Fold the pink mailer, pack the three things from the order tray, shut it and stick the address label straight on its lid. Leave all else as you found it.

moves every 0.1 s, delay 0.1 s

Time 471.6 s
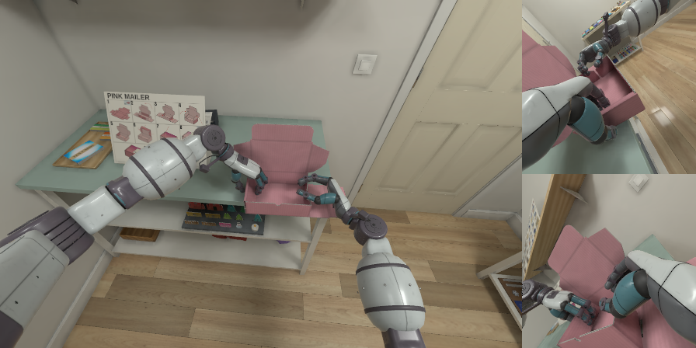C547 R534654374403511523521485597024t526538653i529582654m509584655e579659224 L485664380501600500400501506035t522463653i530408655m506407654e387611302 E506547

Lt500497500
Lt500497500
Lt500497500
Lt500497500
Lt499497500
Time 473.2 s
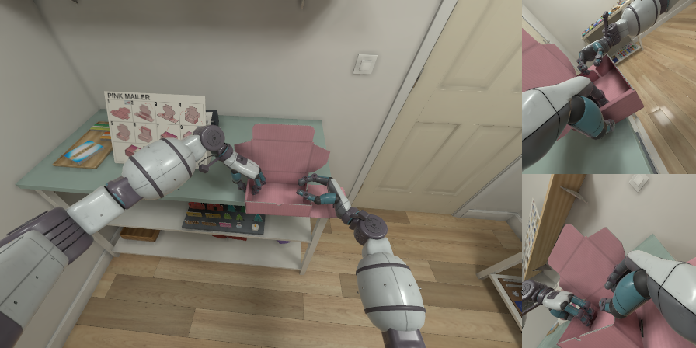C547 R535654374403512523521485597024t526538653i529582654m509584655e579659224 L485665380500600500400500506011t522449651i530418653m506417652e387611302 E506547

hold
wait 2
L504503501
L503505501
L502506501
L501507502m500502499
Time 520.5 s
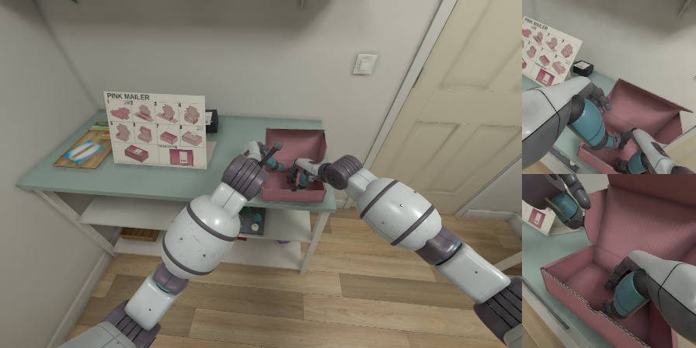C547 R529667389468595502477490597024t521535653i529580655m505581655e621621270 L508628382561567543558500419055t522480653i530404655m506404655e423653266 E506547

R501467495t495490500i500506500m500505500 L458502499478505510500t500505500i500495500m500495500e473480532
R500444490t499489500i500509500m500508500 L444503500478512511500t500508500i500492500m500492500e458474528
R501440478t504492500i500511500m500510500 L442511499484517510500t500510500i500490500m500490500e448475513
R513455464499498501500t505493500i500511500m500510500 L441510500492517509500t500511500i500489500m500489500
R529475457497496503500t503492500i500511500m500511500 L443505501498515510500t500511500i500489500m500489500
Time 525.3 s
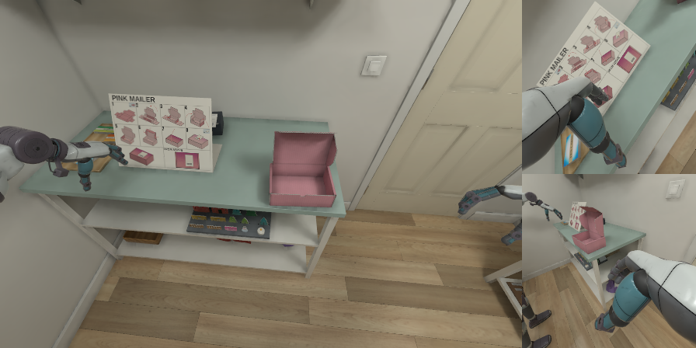C547 R659641331452582469445500584091t521502654i530614655m505614655e665578225 L361643380481598509455500411119t521514652i530371654m506370655e335583242 E506547

B518532501
B520535501
B521537502
B522539502
B522539501
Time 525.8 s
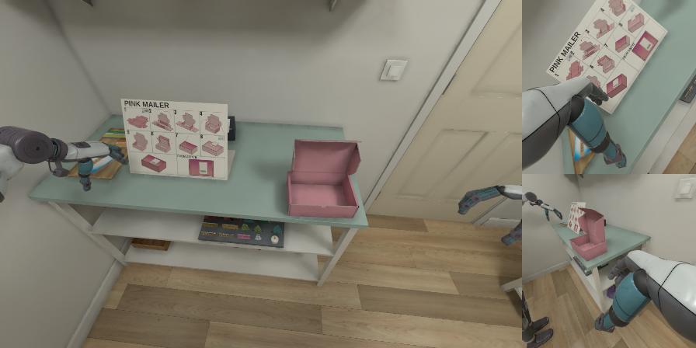C547 R659641331452582469445500584091t521502654i530614655m505614655e666578225 L361643380481598509455500411119t521514652i530371654m506370655e335583241 E506547

B523540501
B522539501
B522539502
B521537502
B520536502
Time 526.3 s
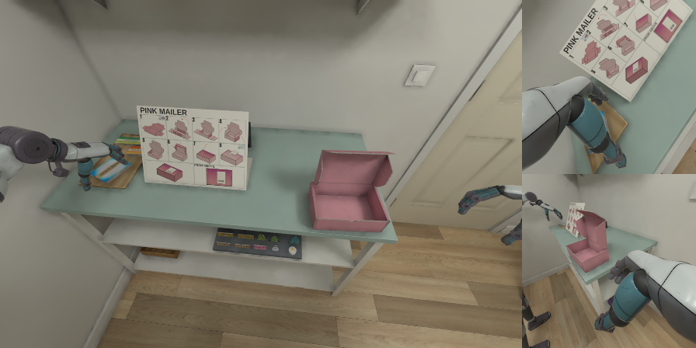C547 R659641331452582468445500584091t521502654i530614655m505614655e666578225 L361643380482598509455500411119t521514652i530371654m506370655e335583241 E506547

B519533501
B517530501
B515527501
B513524501
B511520500
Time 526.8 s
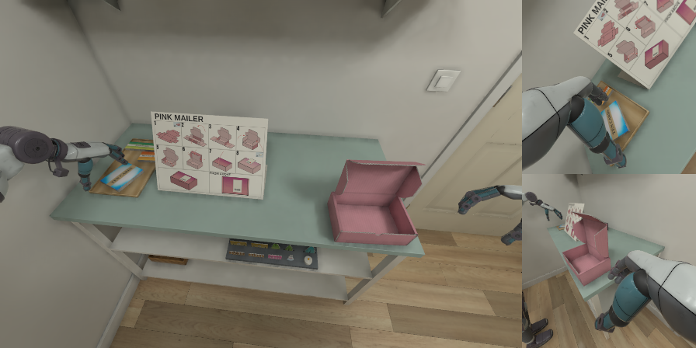C547 R659641331452582468445500584091t521502654i530614655m505614655e665578225 L361643380482598509455500411119t521514652i530371654m506370655e335583242 E506547

B509515500
B506510501
B504506501
hold
hold
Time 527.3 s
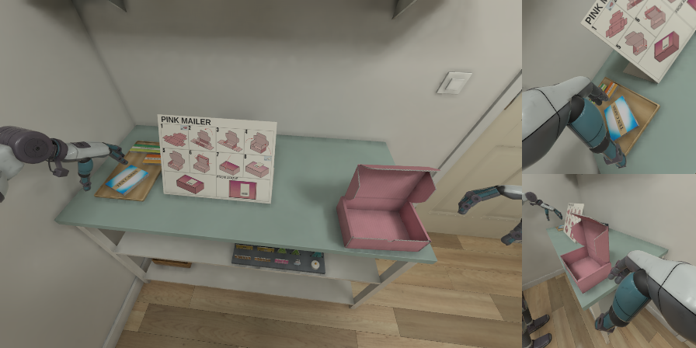C547 R659641331452582468445500584091t521502654i530614655m505614655e664578226 L361643380482598509455500411119t521514652i530371654m506370655e334583242 E506547

hold
hold
hold
hold
hold
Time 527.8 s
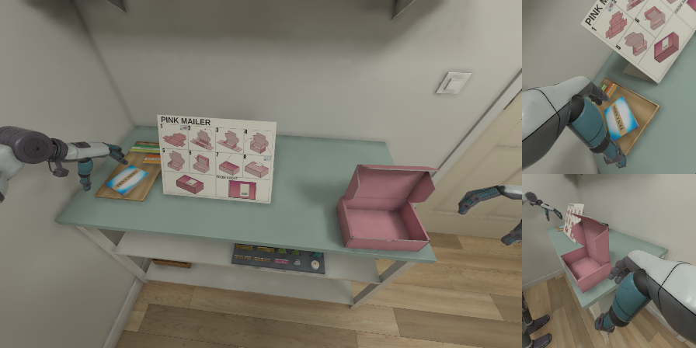C547 R659641331452582469445500584091t521502654i530614655m505614655e664578226 L361643380482598509455500411119t521514652i530371654m506370655e334583243 E506547

L505506516e515530514
L510512533500501500500e527547530
L514520540e531544539
L510531533500501501500
L508545519
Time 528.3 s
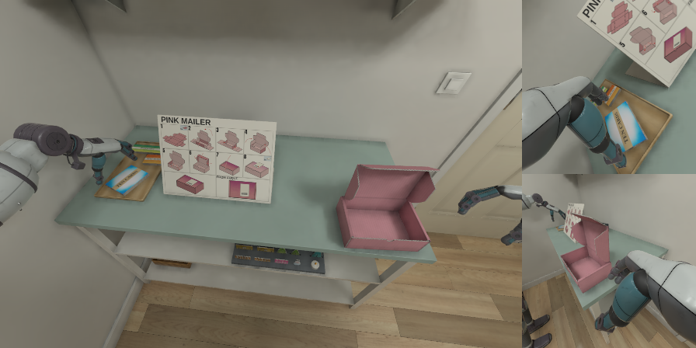C547 R659641331452582468445500584091t521502654i530614655m505614655e664578226 L364648392482598509454500411119t521514652i530371654m506370655e342596252 E506547

L504536507
hold
hold
hold
hold
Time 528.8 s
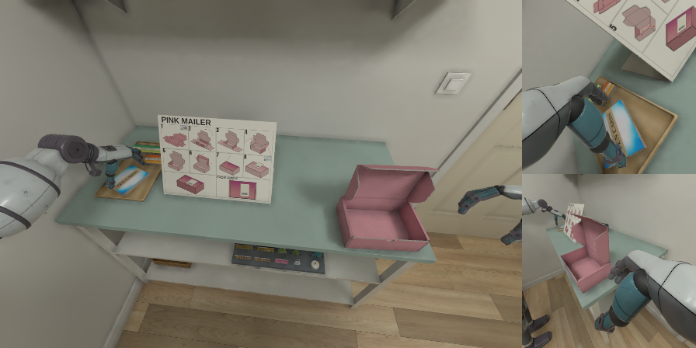C547 R659641331452582469445500584091t521502654i530614655m505614655e664578227 L365660396481598510454500411119t521514652i530371654m506370655e348604258 E506547

hold
hold
hold
hold
hold
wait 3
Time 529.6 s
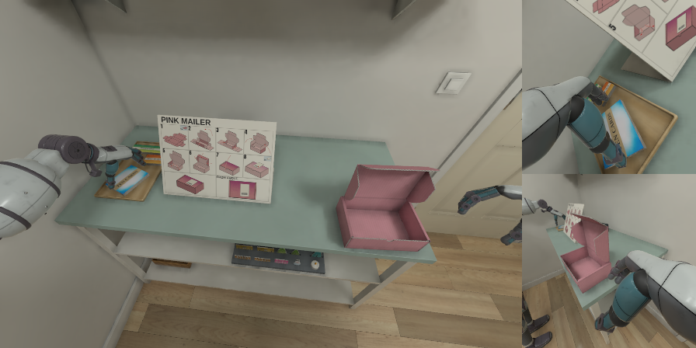C547 R659641331452582469445500584091t521502654i530614655m505614655e664578227 L365660396481598510454500411119t521514652i530371654m506370655e348604257 E506547

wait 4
Li500499500
Lt500505498i500493497m500497498
Lt498513494i500483491m500488493
Lt501524485i499478485m500481487
Lt502525482i500475480m500480485
Lt498516486i500487488m500482485
Lt499506493i500493492m500488489
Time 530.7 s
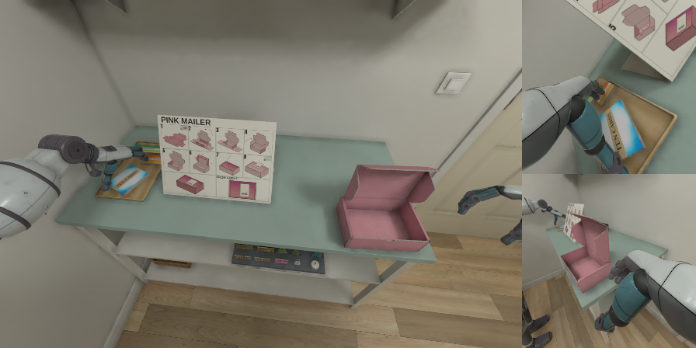C547 R659641331452582469445500584091t521502654i530614655m505614655e664578227 L365660396481598510454500411119t522537638i530348639m506351642e348604257 E506547

Lt500502497
Lt501501498
Li500499499
L499501500t500498501i500502502m500503502
L496505500t500494505i500506506m500506506
L493509500t500492509i500509509m500509509
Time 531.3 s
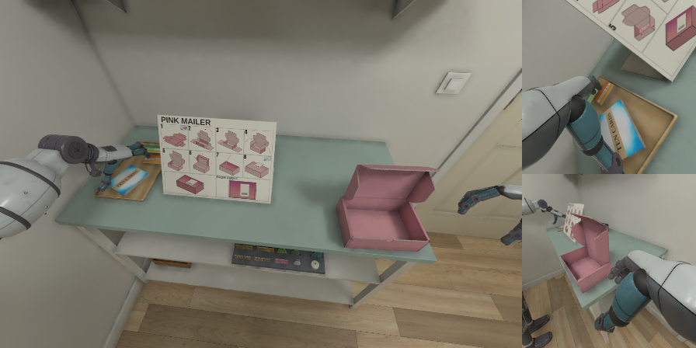C547 R659641331452582469445500584091t521502654i530614655m505614655e664578227 L365660396481598510454500411119t521544630i530341631m506340632e348604257 E506547

L492511500500501500500t500489509i500511509m500510509
L492511500t500489508i500511509m500511509
L494510500t500490506i500511508m500511508
L496509500i500505504m500505504
L498507500t500496502i500505503m500505503
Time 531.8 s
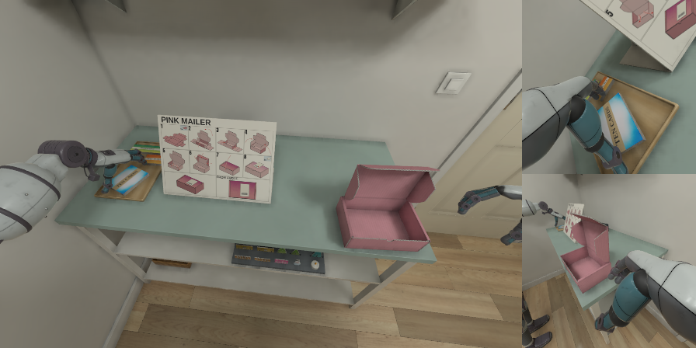C547 R659641331452582469445500584091t521502654i530614655m505614655e664578227 L362665396482598510453500412119t521529643i530356645m506356646e348605257 E506547

L499506500t500497502m500503502
L500506500t500499501i500501500m500501500
L500506500t500502498i500505502m500503501
Lt500505497i500500501m500501500
Lt500499501m500500501
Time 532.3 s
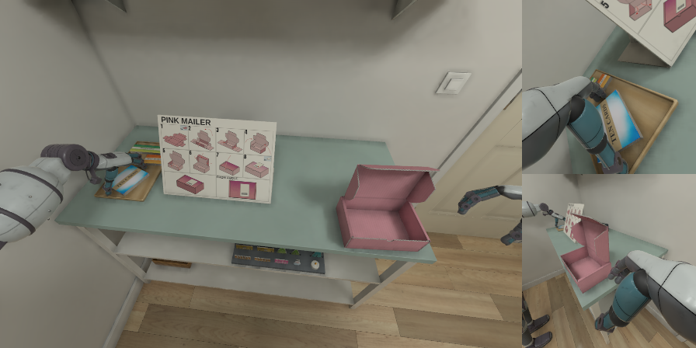C547 R659641331452582469445500584091t521502654i530614655m505614655e664578227 L361668396481598510453500412119t521524646i530362648m506360648e349606257 E506547

Lt500493503i500502500m500501500
Lt500485505i500509502m500504501
L500501500t500499500i500499499m500499500
L500505500t501499501i500498500m500499500
L500505500t500498501i500501501m500501500
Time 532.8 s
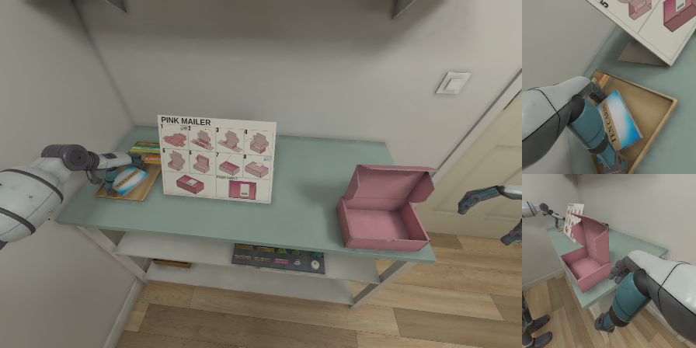C547 R659641331452582469445500584091t521502654i530614655m505614655e664578227 L361668396481598510453500412119t521517648i530367650m506363650e349606257 E506547

L500503500t500503499i500498499m500499500
hold
Li501497499
Lt501503499
Lt501501501i500500501m500502502
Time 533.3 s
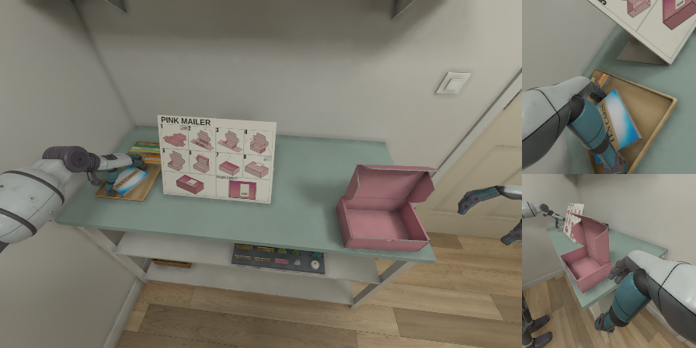C547 R659641331452582469445500584091t521502654i530614655m505614655e664578227 L361670396481598510453500412119t521521647i530361648m506361649e349607257 E506547

Lt501496503i500505503m500506504
Lt501493505i500508505m500509505
L500502500t500490504i500511505m500512503
Lt500488504i500512504m500513502
Lt500494502i500507503m500506501
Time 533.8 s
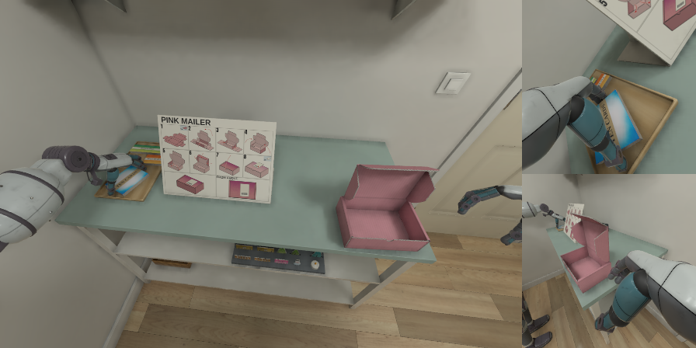C547 R659641332452582469445500584091t521502654i530614655m505614655e664578227 L361669396482598511453501412119t521517651i530366652m506367653e349607257 E506547

Lt501499500i500501500m500498500
L499505499t501492502i500505501m500499500
Lt501485504i500509503m500503501
Lt501481504i500513504m500505501
Lm500506501
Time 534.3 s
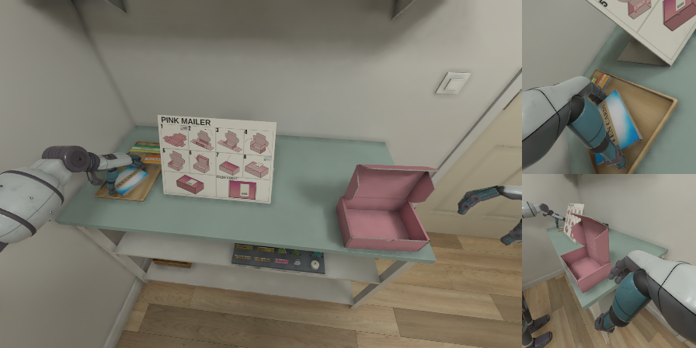C547 R659641331452582469445500584091t521502654i530614655m505614655e663578227 L361669396482598510453501412119t520514651i529368652m505369654e349607257 E506547

Lt501479505i500516505m501510501
hold
L499506500
L499507500
hold
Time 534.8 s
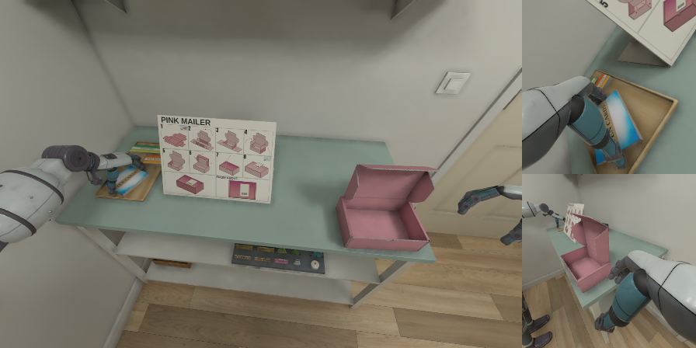C547 R659642332452582469445500584091t521502654i530614655m505614655e663578227 L361669396482598510453500412119t520514652i529369653m506371654e349607257 E506547

hold
L500494498
L501479494499502500500
L504458485500505500500
L508447474500508500500
L513456464500509500500
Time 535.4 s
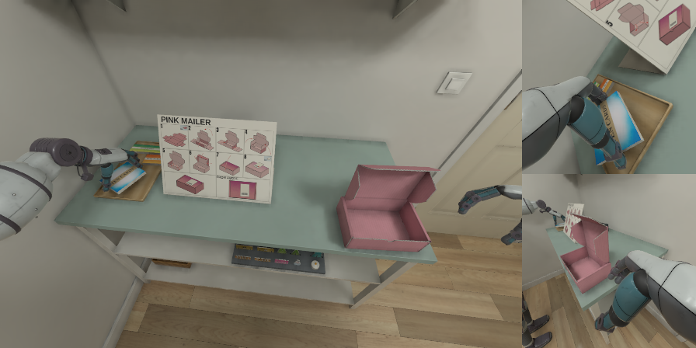C547 R659641331452582469445500584091t521502654i530614655m505614655e664578226 L363657391482598511449500414119t521514652i530370653m506371654e346602254 E506547

L516474458499509499500
L521486455499509499500
L528488455499509499500
L539490456499510499500e490487472
L550493460499510499500e497501479
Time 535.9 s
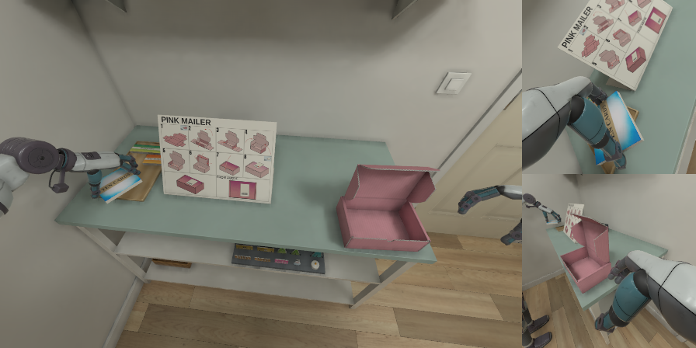C547 R659641331452582469445500584091t521502654i530614655m505614655e664578226 L374646370484598514436500423119t521514651i530370653m506372654e334585238 E506547

L557496463499510500500e500504487
L559494467499510500500
L560496468499511499500
L562498473499511499500
L564498479499511499500e509518514
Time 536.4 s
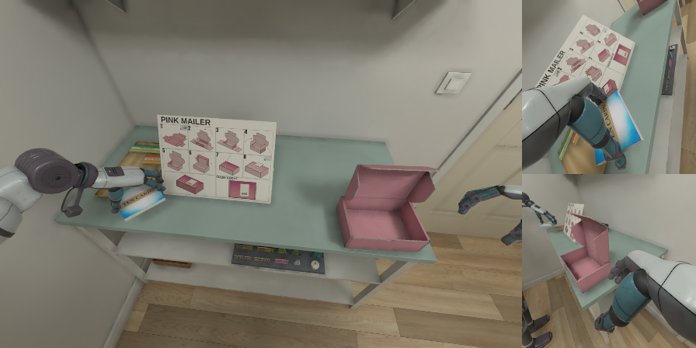C547 R659641331452582469445500584091t521502654i530614655m505614655e664578226 L403643352486598516423500436119t521514651i530370653m506372654e333585231 E506547

L566498484499511499500e515529521
L568500487500511499500t502477505m499507501
L568501488500510499500
L567499488500510499500
L567499487500511499500
